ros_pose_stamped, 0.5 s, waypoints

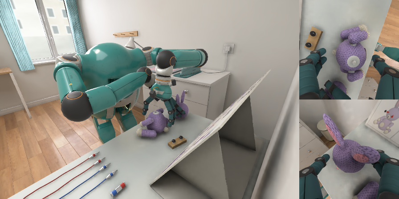R 435 140 51, 38 55 -75, 83 -56 1, 94, tips 0 -58 146, 12 52 146, -12 53 147. L 452 -7 66, -3 -18 -98, -94 -32 9, 115, tips 0 67 146, 12 -64 147, -12 -65 147. Base. Camera 855 -341 380, -74 54 -40, 61 79 -5
right_pose: {position: {x: 0.4349, y: 0.1401, z: 0.0507}, orientation: {x: -0.825, y: -0.438, z: -0.317, w: 0.164}}
right_gripper: {position: 0.0937}
right_thumb: {thumb_x: 0.0000, thumb_y: -0.0580, thumb_z: 0.1459}
right_index: {index_x: 0.0115, index_y: 0.0525, index_z: 0.1464}
right_middle: {middle_x: -0.0115, middle_y: 0.0532, middle_z: 0.1465}
left_pose: {position: {x: 0.4515, y: -0.0070, z: 0.0665}, orientation: {x: 0.811, y: -0.577, z: 0.041, w: 0.083}}
left_gripper: {position: 0.1149}
left_thumb: {thumb_x: 0.0000, thumb_y: 0.0672, thumb_z: 0.1457}
left_index: {index_x: 0.0115, index_y: -0.0645, index_z: 0.1471}
left_middle: {middle_x: -0.0115, middle_y: -0.0651, middle_z: 0.1467}
base: {forward: 0.0000, left: 0.0000, turn_left: 0.000}

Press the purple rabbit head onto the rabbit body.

right_pose: {position: {x: 0.4384, y: 0.1444, z: 0.0441}, orientation: {x: -0.825, y: -0.437, z: -0.317, w: 0.164}}
right_gripper: {position: 0.0785}
right_thumb: {thumb_x: 0.0000, thumb_y: -0.0508, thumb_z: 0.1458}
right_index: {index_x: 0.0115, index_y: 0.0433, index_z: 0.1464}
right_middle: {middle_x: -0.0115, middle_y: 0.0441, middle_z: 0.1465}
left_pose: {position: {x: 0.4834, y: -0.0047, z: 0.1406}, orientation: {x: 0.756, y: -0.640, z: 0.009, w: 0.135}}
left_gripper: {position: 0.1261}
left_thumb: {thumb_x: 0.0000, thumb_y: 0.0740, thumb_z: 0.1455}
left_index: {index_x: 0.0115, index_y: -0.0733, index_z: 0.1468}
left_middle: {middle_x: -0.0115, middle_y: -0.0729, middle_z: 0.1465}
